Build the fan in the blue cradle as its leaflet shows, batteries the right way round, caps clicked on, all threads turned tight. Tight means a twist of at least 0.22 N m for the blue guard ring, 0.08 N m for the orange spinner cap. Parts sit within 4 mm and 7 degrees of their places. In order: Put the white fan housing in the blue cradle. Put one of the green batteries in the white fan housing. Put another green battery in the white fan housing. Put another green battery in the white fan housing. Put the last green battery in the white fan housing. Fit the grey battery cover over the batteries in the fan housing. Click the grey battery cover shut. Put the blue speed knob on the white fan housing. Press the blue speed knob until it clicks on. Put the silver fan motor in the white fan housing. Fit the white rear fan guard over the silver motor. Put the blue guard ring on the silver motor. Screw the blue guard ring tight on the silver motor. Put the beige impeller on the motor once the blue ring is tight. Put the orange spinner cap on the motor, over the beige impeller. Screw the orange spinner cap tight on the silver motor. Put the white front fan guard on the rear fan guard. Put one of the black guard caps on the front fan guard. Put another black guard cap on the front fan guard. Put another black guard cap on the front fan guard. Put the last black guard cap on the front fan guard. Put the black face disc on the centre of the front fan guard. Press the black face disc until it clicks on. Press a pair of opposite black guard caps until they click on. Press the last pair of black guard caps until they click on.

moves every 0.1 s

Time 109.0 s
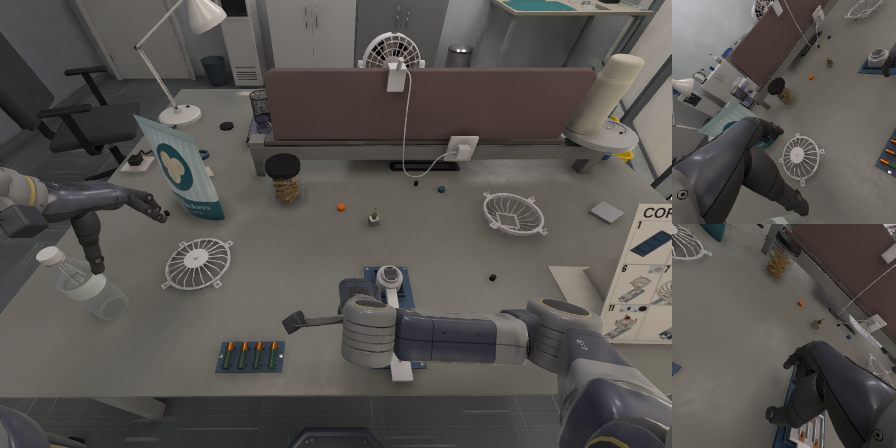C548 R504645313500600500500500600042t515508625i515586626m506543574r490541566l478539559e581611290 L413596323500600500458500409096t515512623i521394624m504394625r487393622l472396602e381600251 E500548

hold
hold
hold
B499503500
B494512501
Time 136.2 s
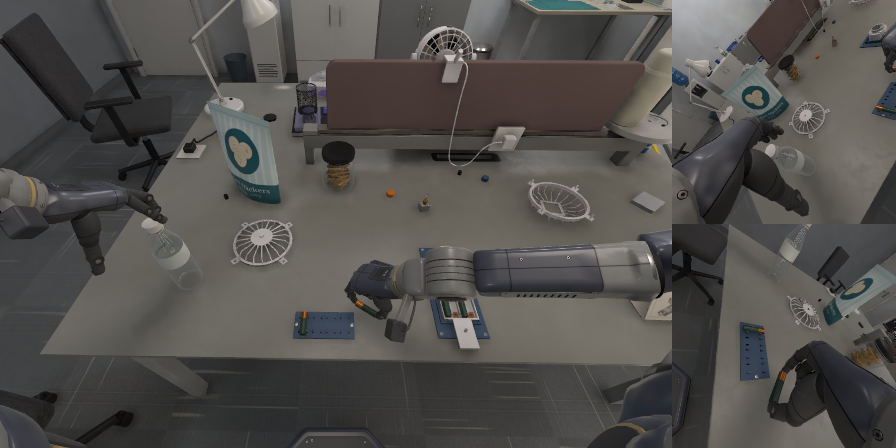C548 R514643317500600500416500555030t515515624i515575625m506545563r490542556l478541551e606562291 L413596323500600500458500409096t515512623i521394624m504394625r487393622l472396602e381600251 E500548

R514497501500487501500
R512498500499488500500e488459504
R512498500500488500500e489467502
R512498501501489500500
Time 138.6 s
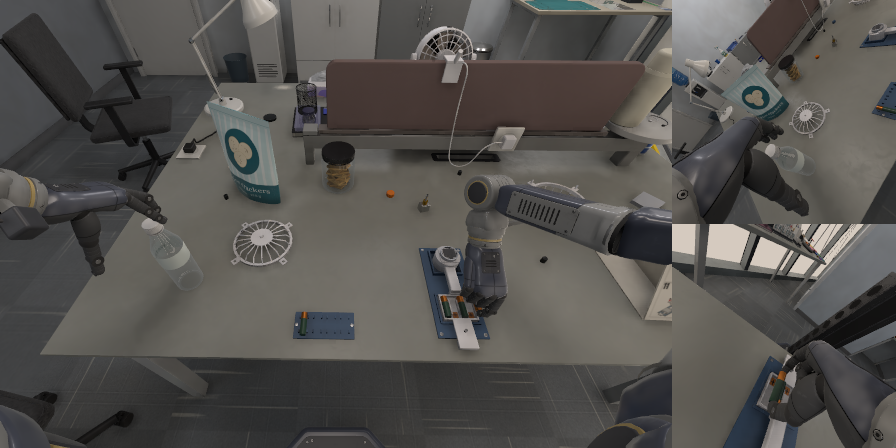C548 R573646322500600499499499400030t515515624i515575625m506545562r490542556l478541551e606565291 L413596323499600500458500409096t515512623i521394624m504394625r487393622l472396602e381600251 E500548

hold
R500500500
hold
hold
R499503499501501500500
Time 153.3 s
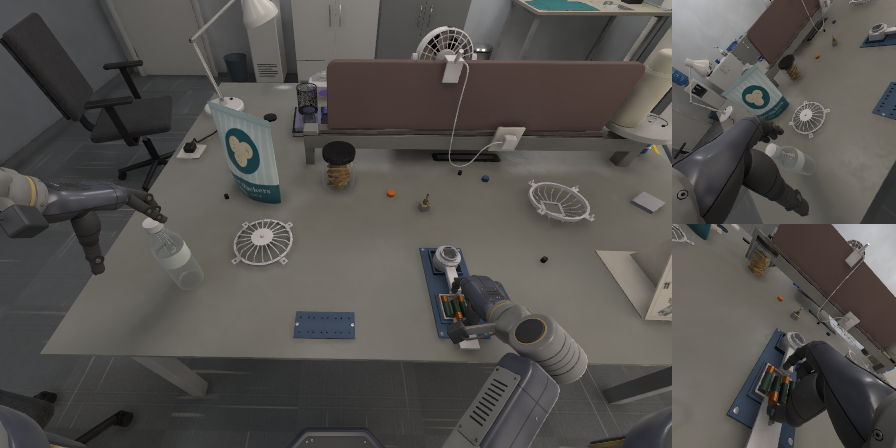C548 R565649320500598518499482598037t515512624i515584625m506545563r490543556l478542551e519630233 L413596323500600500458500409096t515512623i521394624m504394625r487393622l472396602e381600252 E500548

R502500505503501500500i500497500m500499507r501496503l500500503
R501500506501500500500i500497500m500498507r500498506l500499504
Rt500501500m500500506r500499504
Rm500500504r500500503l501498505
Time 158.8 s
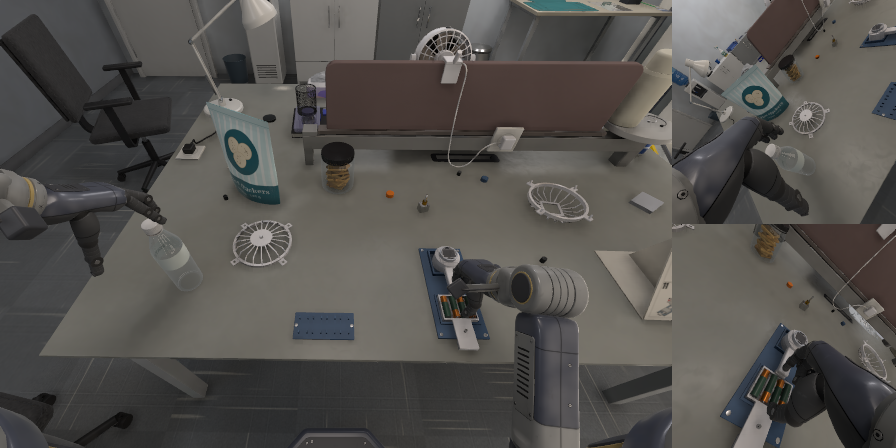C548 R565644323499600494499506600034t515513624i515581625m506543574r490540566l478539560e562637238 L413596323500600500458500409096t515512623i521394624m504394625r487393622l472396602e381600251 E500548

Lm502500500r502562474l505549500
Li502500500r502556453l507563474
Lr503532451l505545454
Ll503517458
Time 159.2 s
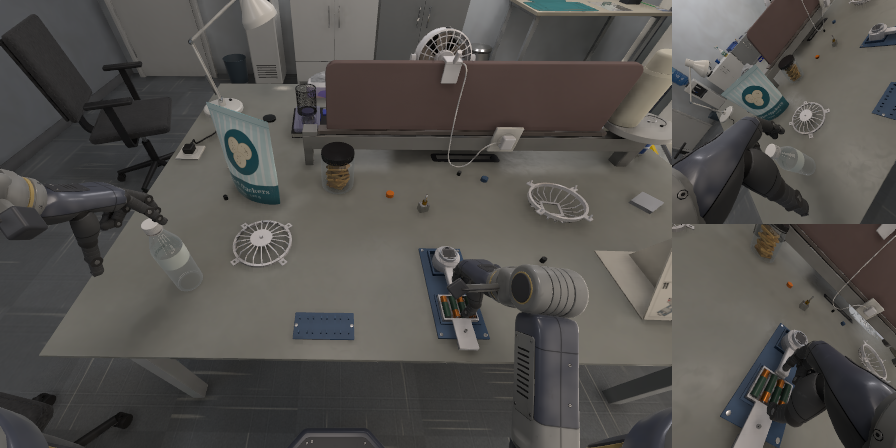C548 R565644323499600494499506600034t515513624i515581625m506543574r490540566l478539560e562637238 L413596323500600500458500409096t515512623i523395624m506394625r490458588l477455592e381600251 E500548

Lr500501490
Ll501500496
R503491499500498500500 L508493501503498500500t500495501i500505501m500505500r500499496l501500498
R509473499501495500500 L522480506509493499500
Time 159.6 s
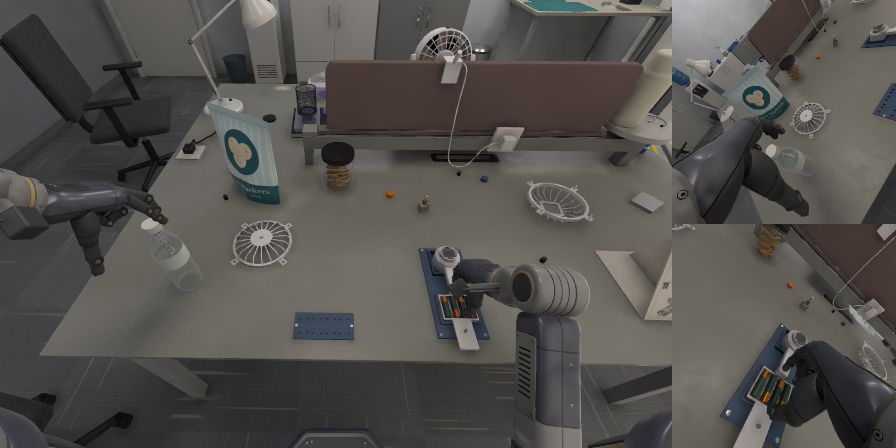C548 R565643323499600494497506600034t515513624i515581625m506543574r490540566l478539560e565637239 L414595323500600501459501409096t515511623i524396625m506395625r490460569l479462562e381600252 E500548

R515459499501492500500 L532472514514489498500m500505500l500499498
R518455500501489501500 L533472522515488497500
R518455500502488501500 L529477528515488496500t500499500
R518455500502488501500 L528483530514489496500
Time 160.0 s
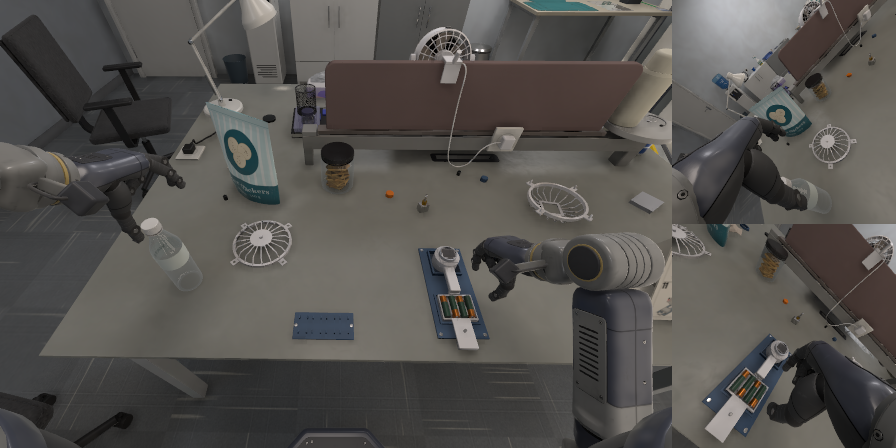C548 R572624324500600497483503598034t515513624i515581625m506543574r490540566l478539560e587628248 L427584333502597523476522406093t515507624i524400625m506399625r490459566l479461560e381597261 E500548

R518455500501488501500e545466518 L530488518512491496500e506496522
R518455500501488501500e550457509 L533492492510493497500
R518458498502489500500e546454500 L533494472508494497500
R515464497502490500500e535459496 L528495469506496497500
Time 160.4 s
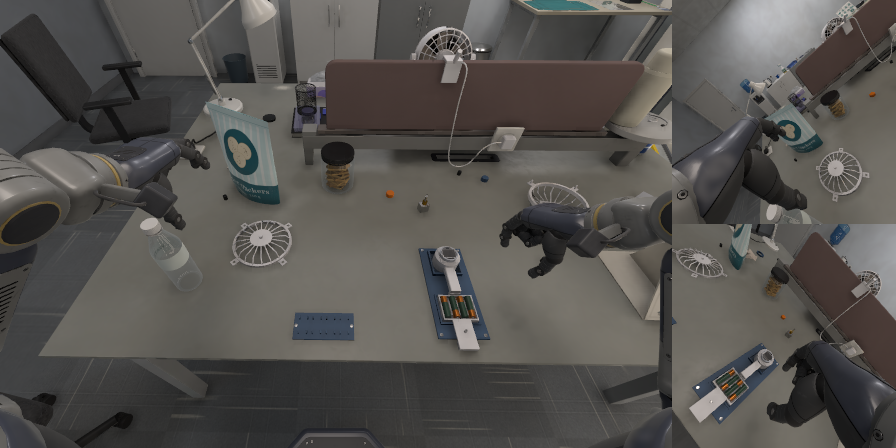C548 R579605324500600499465501594034t515513624i515581625m506543574r490540566l478539560e607610252 L441579333503593537488538408092t515506624i524400625m506400625r490459566l479461560e383595268 E500548

R511473499501492501500e522470499 L521497476504497498500
R507482500500495501500e513480500 L514499484503498499500
R504489500e508488499 L508500491
R501495500501499500500e503495499 L503499496500499500500
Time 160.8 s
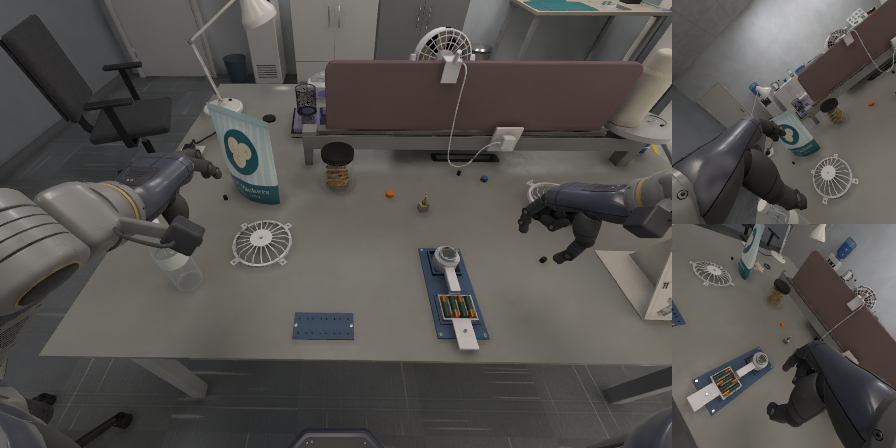C548 R583596324500600500458500591034t515513624i515581625m506543574r490540566l478539560e614600252 L448579326503590543492543410092t515506624i524400625m506400625r490459566l479461560e384594272 E500548

hold
hold
L499500499
hold
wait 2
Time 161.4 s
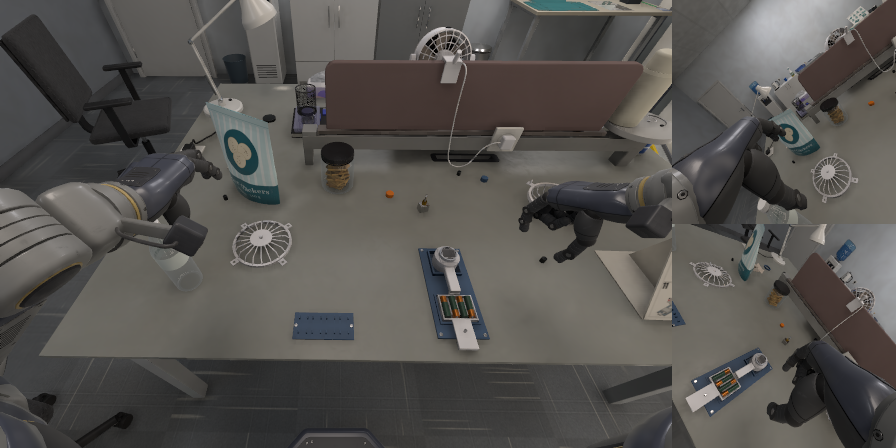C548 R583596324500600500457500590034t515513624i515581625m506543574r490540566l478539560e614600251 L448579326503591542493542410092t515506624i524400625m506400625r490459566l479461560e384593273 E500548

L499500498
hold
hold
hold
B501499499
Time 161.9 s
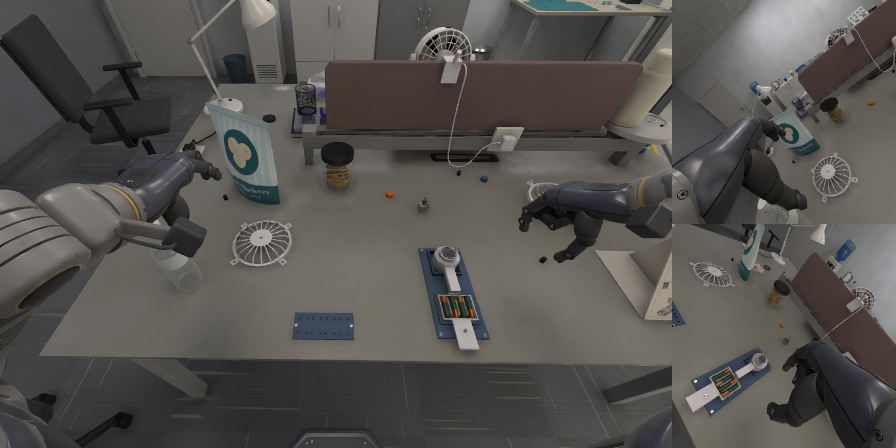C548 R583596324500600500457500590034t515513624i515581625m506543574r490540566l478539560e614600252 L448579326503591542493542410092t515506624i524400625m506400625r490459566l479461560e384593273 E500548

B504495495
B509489489
B514483482
B519478475
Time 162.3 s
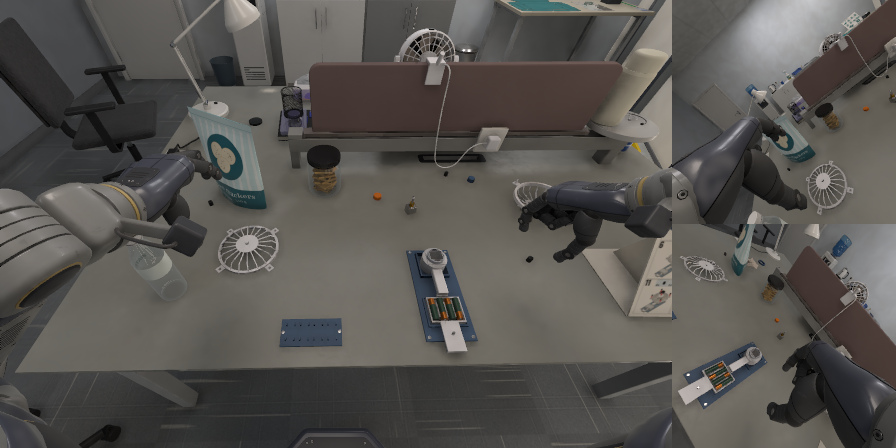C548 R583596324500600500457500590034t515513624i515581625m506543574r490540566l478539560e614600252 L448579326503591542493542410092t515506624i524400625m506400625r490459566l479461560e383593271 E500548

R503501500 B523472469
B527467464
B530462459
B533458455
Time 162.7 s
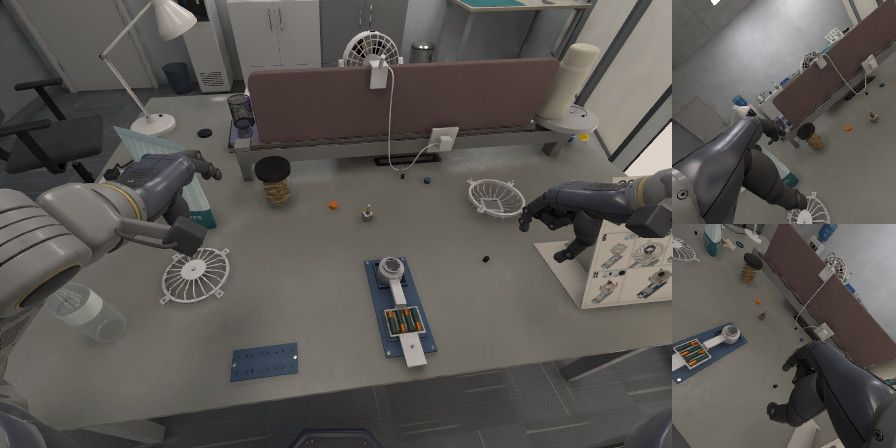C548 R583596324500600500457500590034t515513624i515581625m506543574r490540566l478539560e615600252 L448579326503591542493542410092t515506624i524400625m506400625r490459566l479461560e385593273 E500548

B536454451
B539450447
B541447444
B542446442
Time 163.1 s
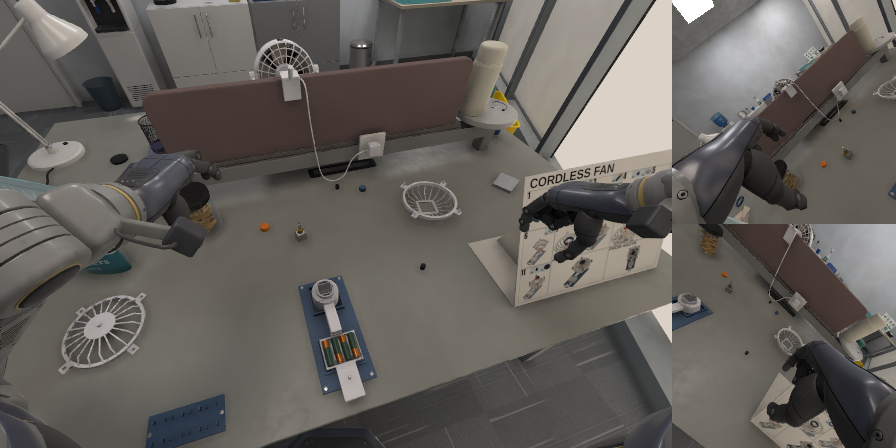C548 R583596324500600500457500590034t515513624i515581625m506543574r490540566l478539560e611600251 L448579326503591542493542410092t515506624i524400625m506400625r490459566l479461560e381593268 E500548

B542445441
B543444440
B543443440
B543444441
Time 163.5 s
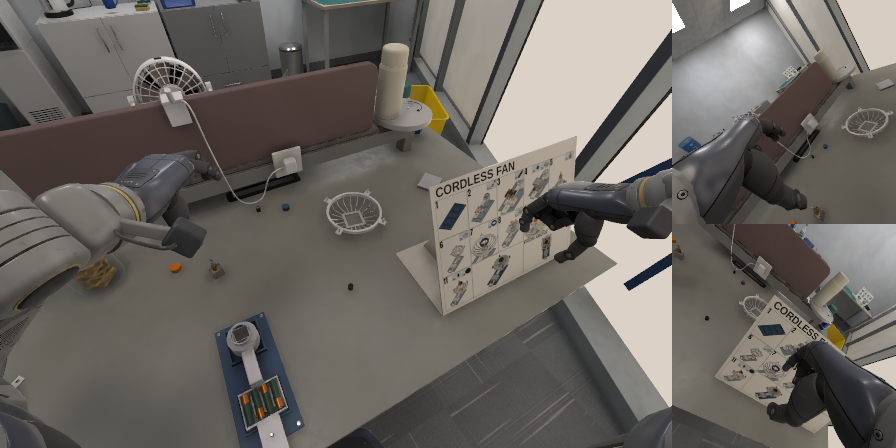C548 R583596324500600500457500590034t515513624i515581625m506543574r490540566l478539560e615600251 L448579325503591542493542410092t515506624i524400625m506400625r490459566l479461560e385593273 E500548

B541446443
L500499499 B540448445
B538451448
B536455451
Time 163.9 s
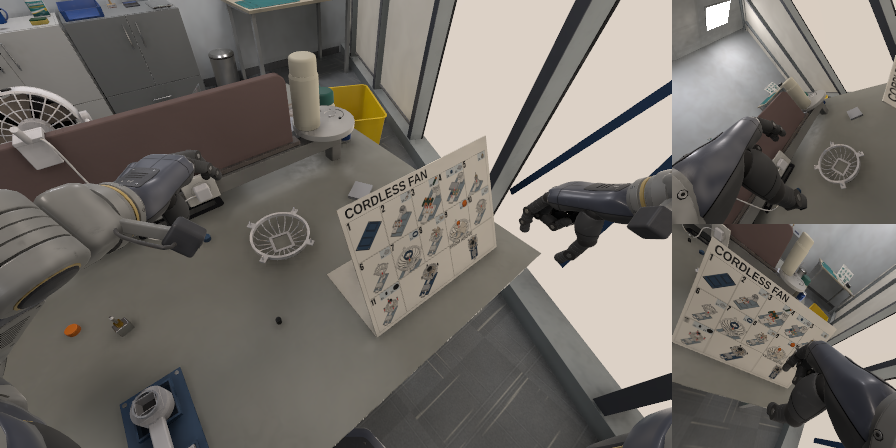C548 R583596324500600500457500590034t515513624i515581625m506543574r490540566l478539560e611600251 L448579325503591542493542410092t515506624i524400625m506399625r490459566l479461560e381593268 E500548

B533459455
B529463460
B525468465
B522473471
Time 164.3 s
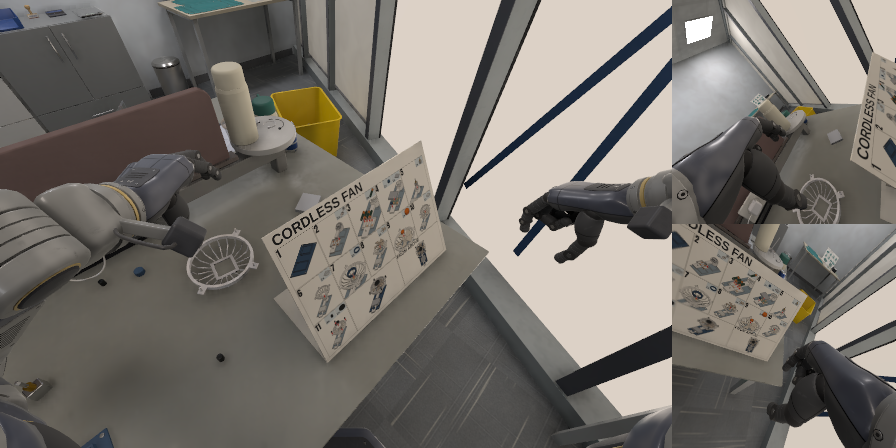C548 R583596324499600500457499590034t515513624i515581625m506543574r490540566l478539560e612600251 L448579325503591542493542410092t515506624i524400625m506399625r490459566l479461560e382593270 E500548

B518479477
B513485483
B508491489
hold
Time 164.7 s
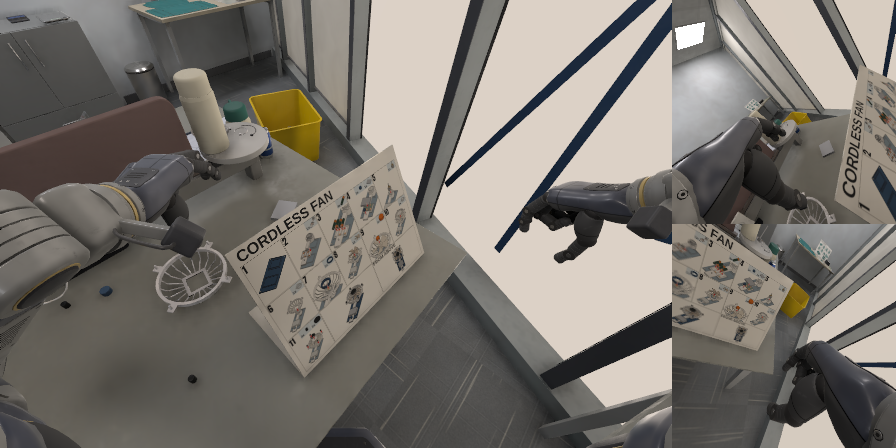C548 R583596324499600500457500590034t515513624i515581625m506543574r490540566l478539560e613600251 L448579325503591542493542410092t515506624i524400625m506400625r490459566l479461560e383593272 E500548

hold
hold
hold
hold
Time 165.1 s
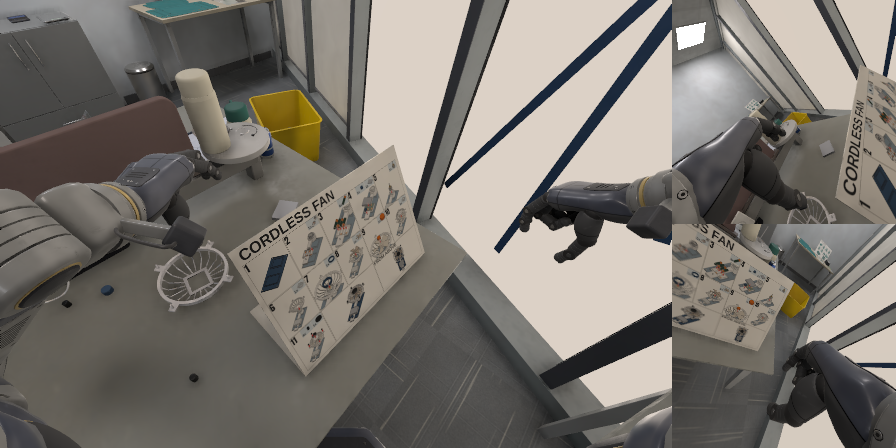C548 R583596324500600500457500590034t515513624i515581625m506543574r490540566l478539560e614600252 L448579326503591542493542410092t515506624i524400625m506400625r490459566l479461560e385593273 E500548

L502507522498500500500
L502514543496501501500
L502519549496502501500e510506509
L503522546496501501500e509504510
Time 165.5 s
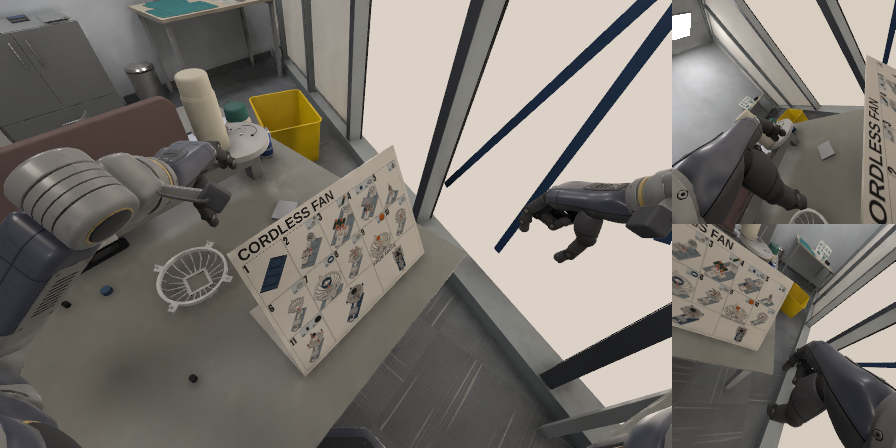C548 R583596324500600500457500590034t515513624i515581625m506543574r490540566l478539560e614600251 L449585343503593536491537407092t515506624i524400625m506400625r490459566l479461560e387595276 E500548

L507529537493501501500e510507511
L510537529491503501500e511508509
L509538531492503501500
L507536537493502501500
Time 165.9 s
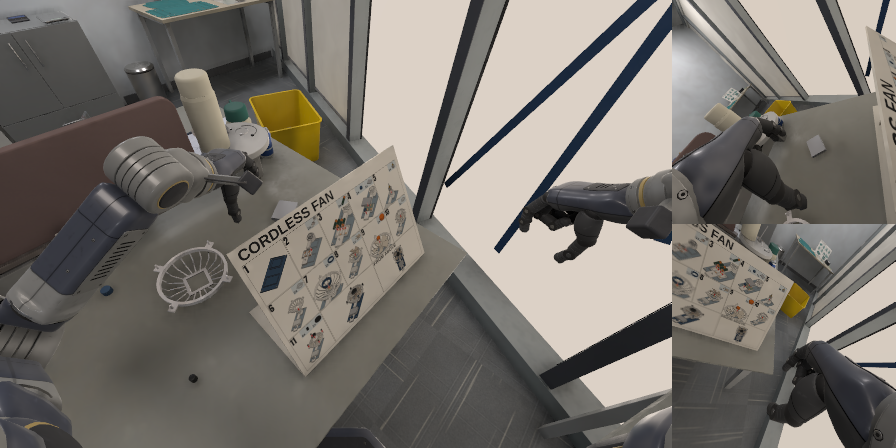C548 R583596324500600500457500590034t515513624i515581625m506543574r490540566l478539560e614600251 L453601357502597524487524404092t515506624i524400625m506400625r490459566l479461560e392598281 E500548

L506535540494501501500
L506536540495501501500
L505538538495502501500e515500516
L505539537495502501500e515498516
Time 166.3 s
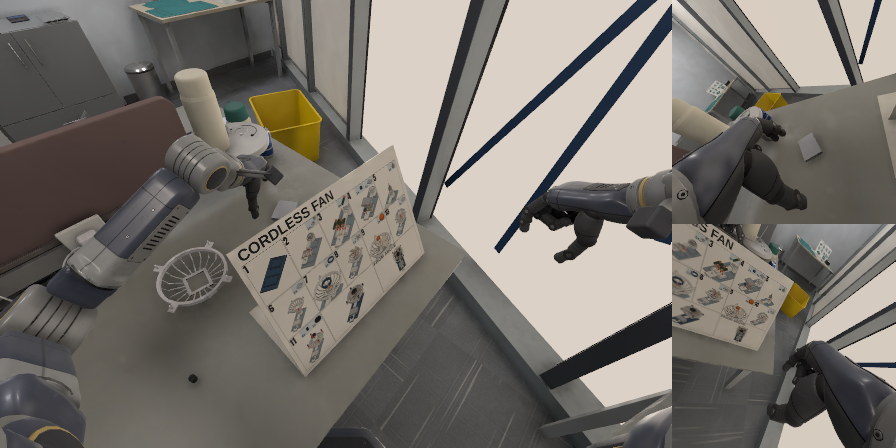C548 R583596324500600500457500590034t515513624i515581625m506543574r490540566l478539560e614600251 L455617374501599514485514402092t515506624i524400625m506400625r490459566l479461560e398599287 E500548

L505538536495501500500
L506539536494501500500
L505540536495501500500
L505539535496502500500
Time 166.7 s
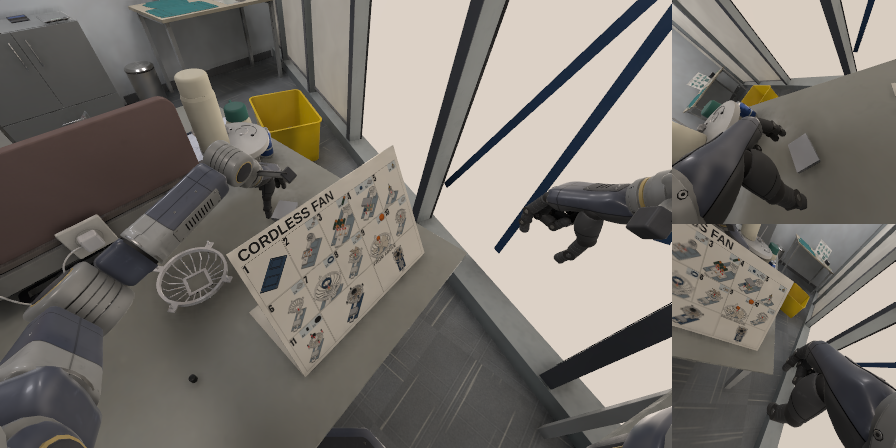C548 R583596324500600500457500590034t515513624i515581625m506543574r490540566l478539560e614601251 L457635390500600505483505402092t515506624i524400625m506400625r490459566l479461560e408598296 E500548

L504534530496501500500
L503527524497501500500
L502518516498500500500
L501511509
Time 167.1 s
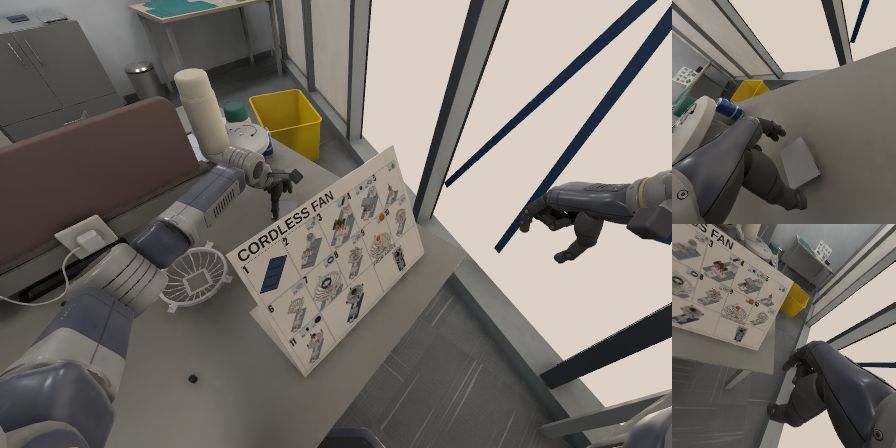C548 R583596324500600500457500590034t515513624i515581625m506543574r490540566l478539560e614601251 L459646399500600499482499402092t515506624i524400625m506400625r490459566l479461560e419596302 E500548

L500504504
L500501501
hold
hold
hold
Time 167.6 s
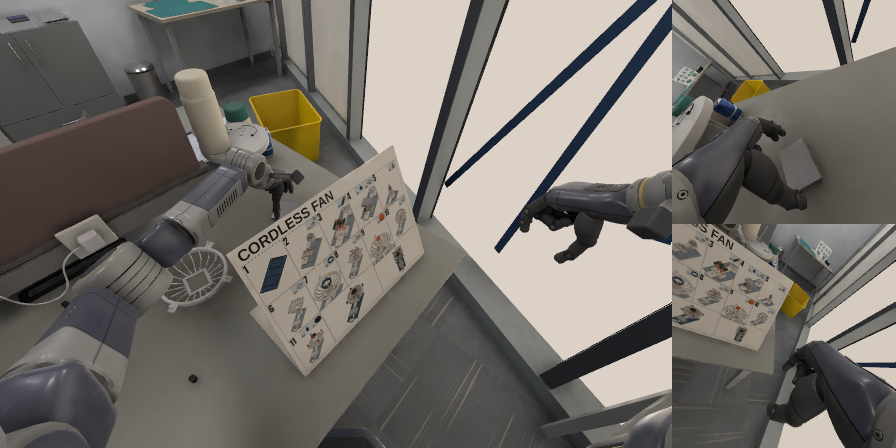C548 R583596324500600500457500590034t515513624i515581625m506543574r490540566l478539560e614601251 L459647400500600500482500402092t515506624i524400625m506400625r490459566l479461560e420596303 E500548

L500508501500501500500
L500517502
L500518501500501500500
L500514500
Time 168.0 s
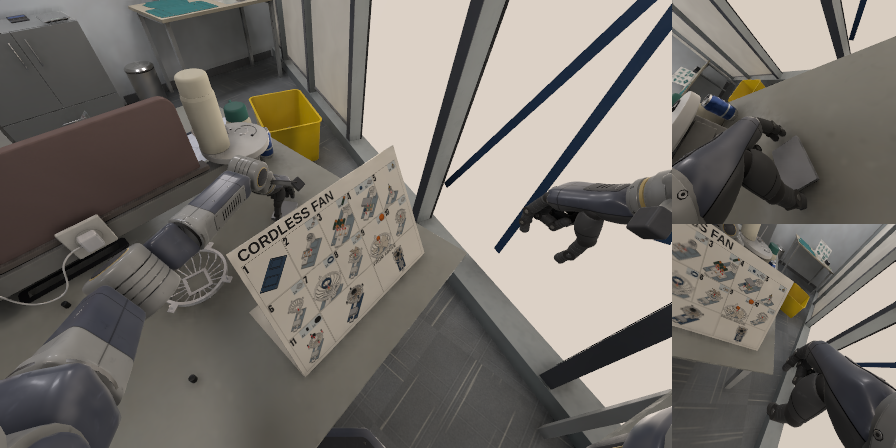C548 R583596324500600500457500590034t515513624i515581625m506543574r490540566l478539560e614601251 L459654401500600500481500402092t515506624i524400625m506400625r490459566l479461560e423597303 E500548

L500509499e503499502
L500505498
L499501499
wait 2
Lt500490500i500508500m500509500
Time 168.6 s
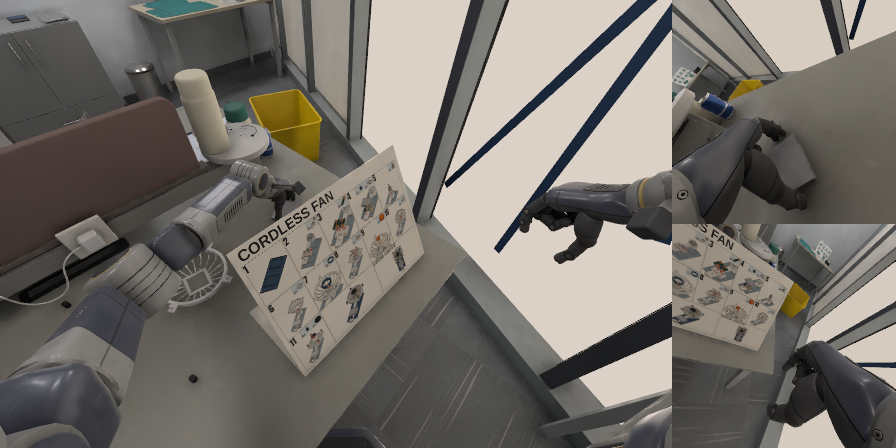C548 R583596324500600500457499590034t515513624i515581625m506543574r490540566l478539560e614601251 L459656401500600500481500402092t515506624i524400625m506400625r490459566l479461560e423597304 E500548

Lt500487500i500512500m500512500
Lt500487500i500511500m500512500
Lt500498500i500499500m500501500
Lt501482500i499507501m500507500r500500498l500500499
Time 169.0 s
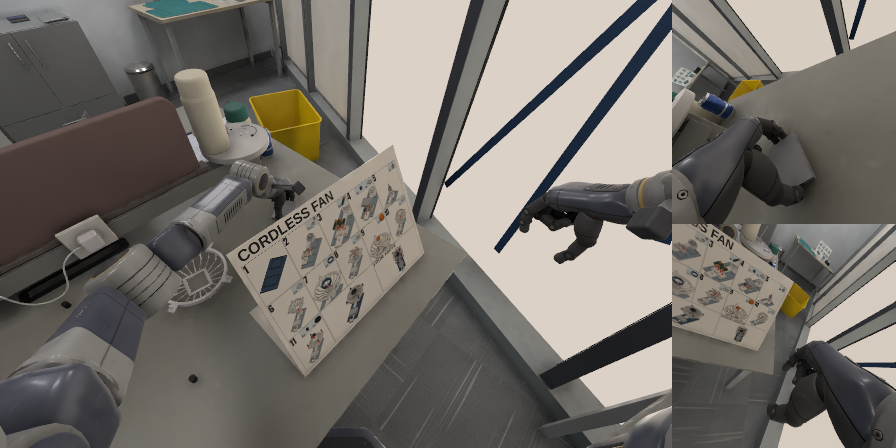C548 R583596324500600500457500590034t515513624i515581625m506543574r490540566l478539560e614601251 L459656401500600500481500402073t515497624i524409625m506409625r490459566l479461560e423597304 E500548

Lt502464496i499517500m500515498r500500497l500500497
Lt503453490i498524499m500523497l501500497
Lt503455490r500500497
R495507491500493500500 L499495498t503453489i498526498m500525496r500500497l501499498
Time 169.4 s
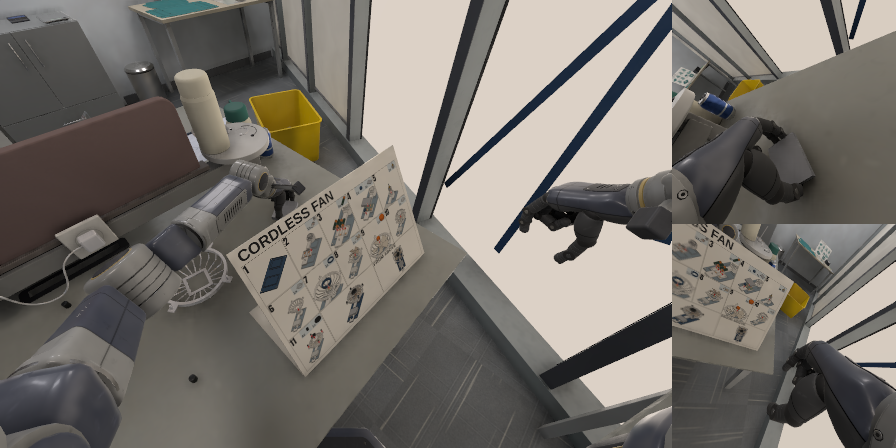C548 R583596324500600500457500590034t515513624i515581625m506543574r490540566l478539560e614601251 L459656401500600500481500402070t515493625i524409626m506409625r490460563l479461557e423597304 E500548

R488522478500480500500e496512478 L498485497l501499498
R483534469500473500500e490519470 L494474492500501500500r500500497l500500498
R482538466500472500500e482526474 L488467482500502500500t503455489i499525498m499523496l500500498
R483536470500475500500e479526480 L482467473500503500500t503457490i499523498m499522496r500499497l500500498
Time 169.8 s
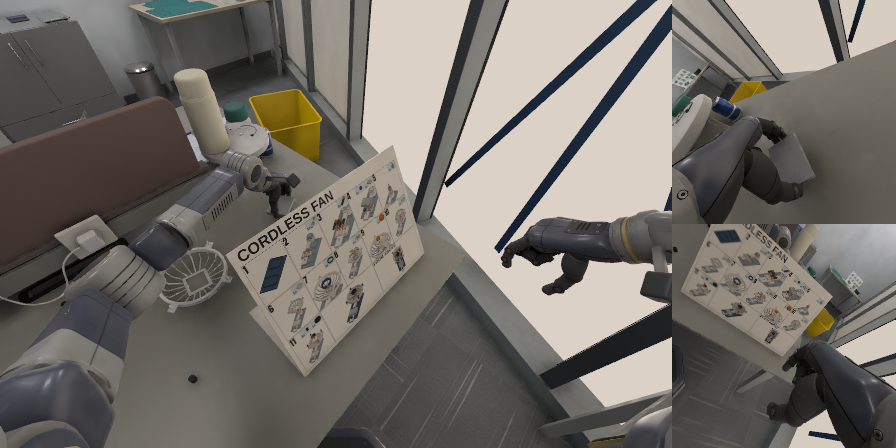C548 R577609312500600500429500570034t515513624i515581625m506543574r490540566l478539560e609609240 L456646397500600500479500402070t515494625i524409626m507409625r490460560l479460554e416597301 E500548

R487531477500479500500 L478469468500504500500t503459491i498522499m499521497r500499497l500499498
R490523483500485500500 L476473464499505500500t503463493i498520499m499519497l500499498
R494516488500490500500 L475479461499506500500t502467495i499517500m500517498r500499498
R497509493500494500500 L474485459499507499500t502470496i499515500m500515498l500499499e471508469
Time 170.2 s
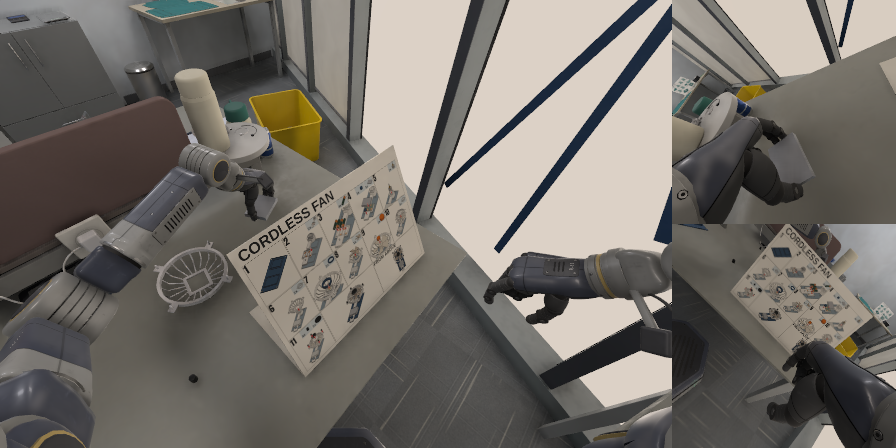C548 R573620305500600501414499551034t515513624i515581625m506543574r490540566l478539560e602617235 L447635382499600500472500404070t515494625i524409625m506409625r490459557l478459552e402599290 E500548

L473489457499507499500t502472497i499514500m500514499r500499499l500499499e472508466
R499500499 L473491456499507500500t502473497m500513499r500499499e476509463
L473492455499508500500e480509462
L473492455499508500500t502465495i499518500m500518498e483508461
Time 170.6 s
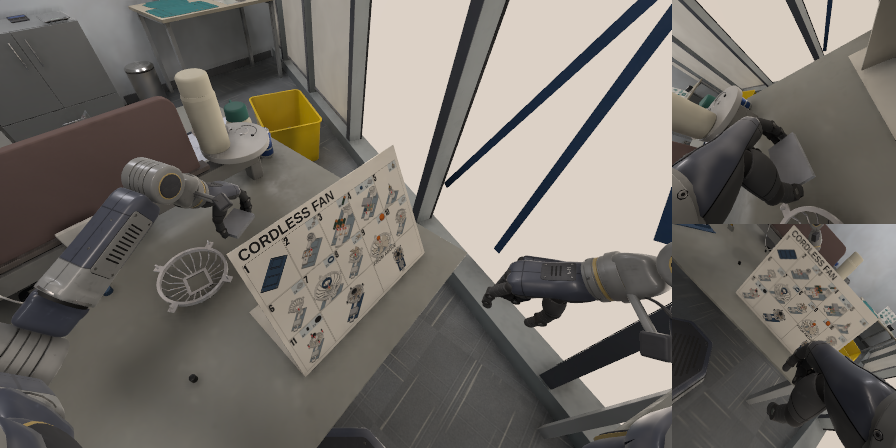C548 R573621304500600500413499549034t515513624i515581625m506543574r490540566l478539560e602617235 L435631364500600500462500407070t515494624i524409625m506409625r490458556l478458551e391603274 E500548

L473492456499507500500t503455490i499523498m499522496e485508460
L473492456499507500500t503453489i499525498m499524496e488507460
L473492456499507500500e491506460
L476493455500508499500e494506460
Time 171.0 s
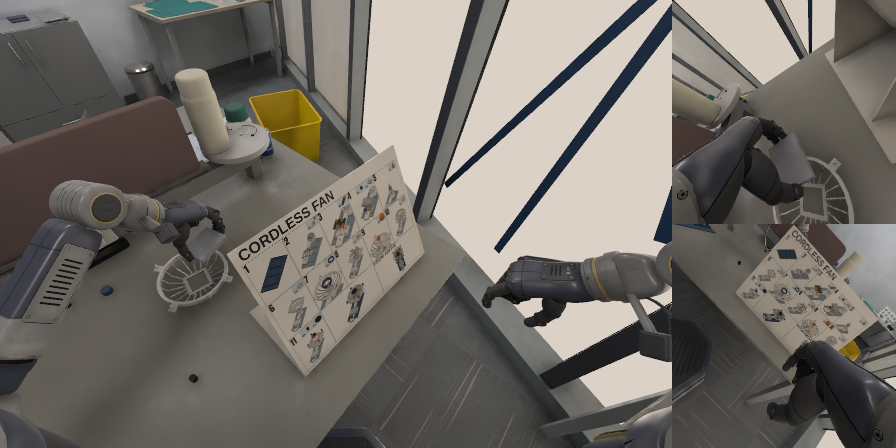C548 R573621304500600500413499549034t515513624i515581625m506543574r490540566l478539560e602617235 L424627345499600500453500412070t515494625i524410625m506410625r490458556l478458551e386607256 E500548

L481495455500508499500t503455489i498523498m500522496e497506461
L490497454499512500500t503458492i498521499m500520497
L500499453499519500500t502464494i499518500m500517498
L509502453499524500500t501469496i499516500m500515498
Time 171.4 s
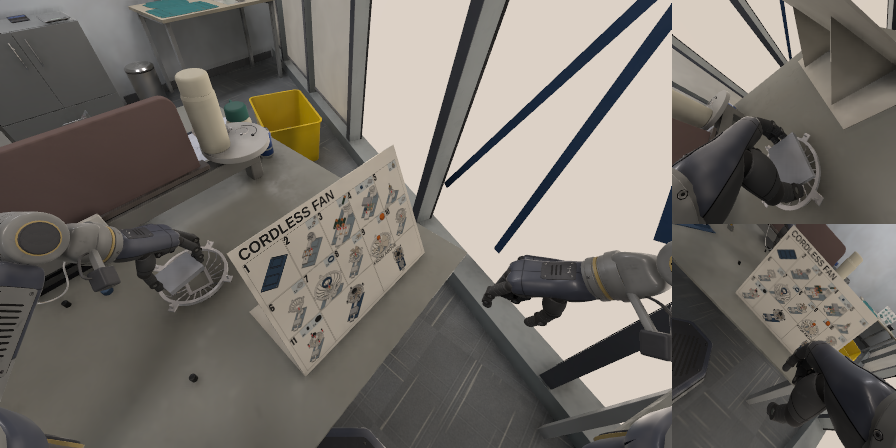C548 R573621305500600500413499549034t515513624i515581625m506543574r490540566l478539560e602617235 L419626328500600501441500420070t515494625i524410625m506410625r490458556l478458551e387610240 E500548

L515505453499526500500t501472497i499514500m500513499
L517505456499524500500t501474497i499513500e507505477
L516504462500520499500m499512499e507503481
L512503471500515499500t502465495i499518500m499517498
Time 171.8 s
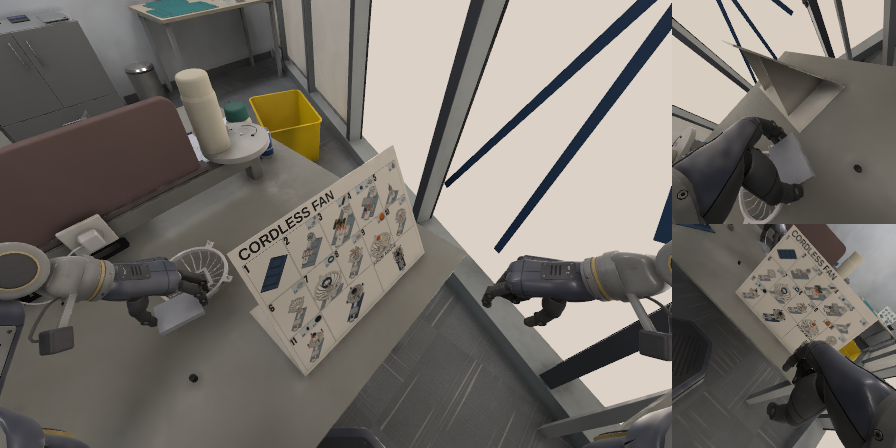C548 R573621305500600500413500549034t515513624i515581625m506543574r490540566l478539560e602617235 L426628307499600501415500448070t515494624i524409625m506409625r490458556l478458551e390613230 E500548

L508502481499510499500t503455490i499523498m499522496
L505501489499506500500t503453489i498525498m500524496
hold
Lm500523496
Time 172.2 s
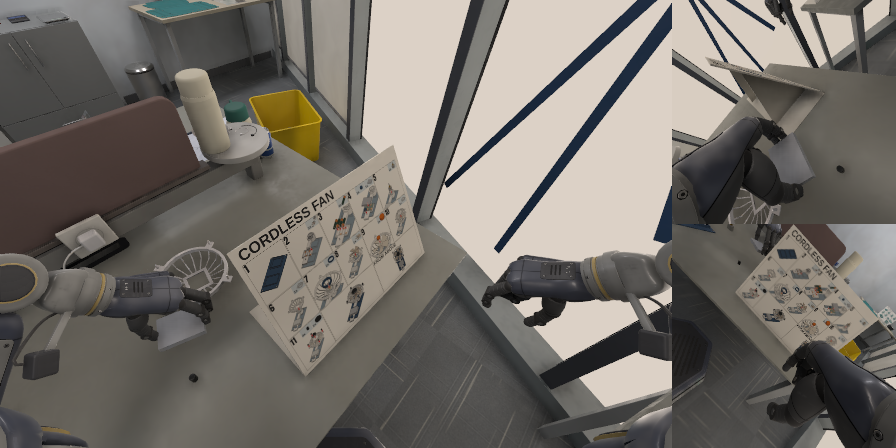C548 R573621305500600500413500549034t515513624i515581625m506543574r490540566l478539560e602617235 L428629301499600500410500457070t515494624i524410625m506410625r490458556l478458551e392614227 E500548

Lt503456491i499522499m500521497
Lt502461493i499520499m500519497
Lt502466495i499517500m499516498
Lt501471497i499514500m499514499
Lt501473497i499513500m499513499 B497501506
Lt501474498m500512499 B493503516
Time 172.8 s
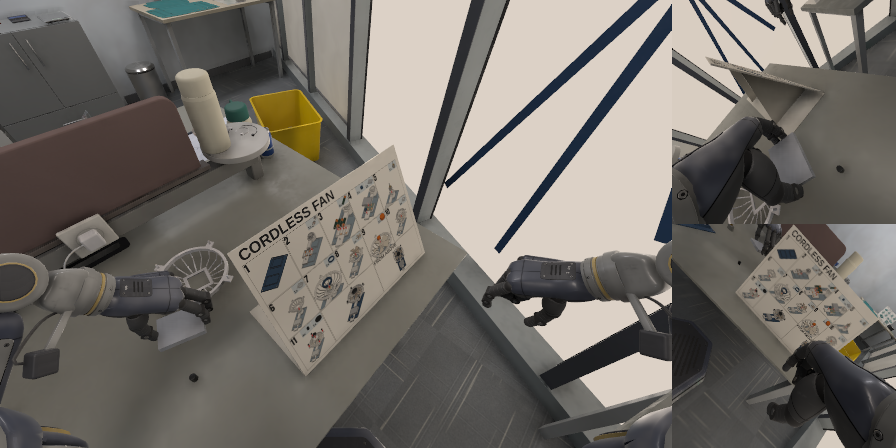C548 R572621304500600500413500549034t515513624i515581625m506543574r490540566l478539560e602617235 L428629301500600500410499457070t515495624i524409625m506409625r490458556l478458551e391613227 E500548

Lt501469496i499515500m500515498 B487504527
Lt503456491i499523499m500522496 B482505537
Lt503453489i498524499m500523496 B478507547
Lt504451488i498526498m499525495 B474508556
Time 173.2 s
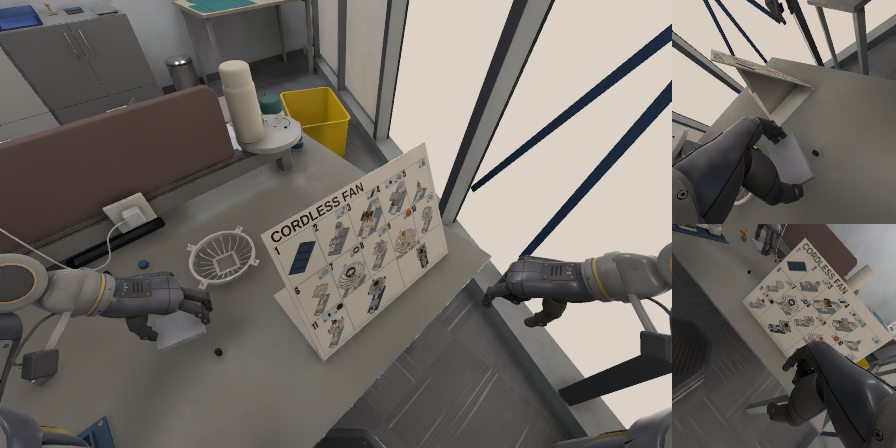C548 R572621304500600500413499549034t515513624i515581625m506543574r490540566l478539560e602617235 L428628301499600500410499457070t515494624i524410626m506410625r490458556l478458551e391614227 E500548

L500500499 B471509563
B468509569
Lt503456490i499523498m500522496 B465510574
Lt502461493i499520499m500520497 B464510577
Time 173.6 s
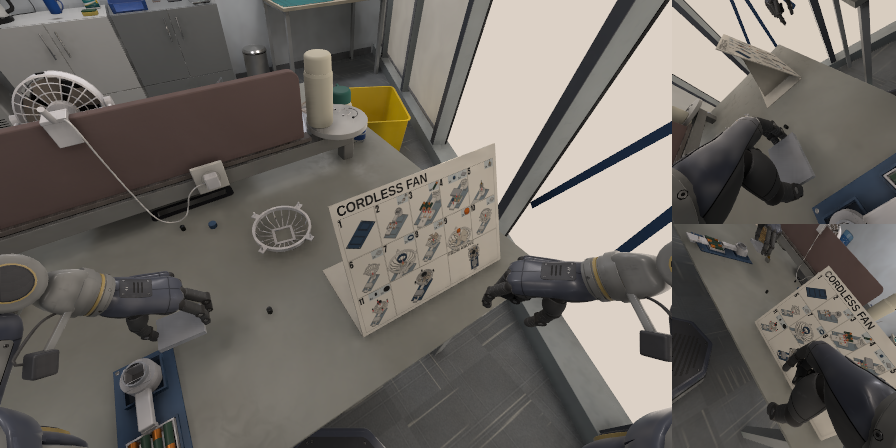C548 R573621304500600500413500549034t515513624i515581625m506543574r490540566l478539560e602617234 L428629301500600500410500457070t515494625i524410626m506410625r490458556l478458551e392614227 E500548

Lt502466494i499518499m500517497 B464510578
Lt501470496i499516500m500515498 B464510577
L501500500500501500500t501472497i499515500m500514498 B464510575
Lt501473498i499514500m500513499 B466510571
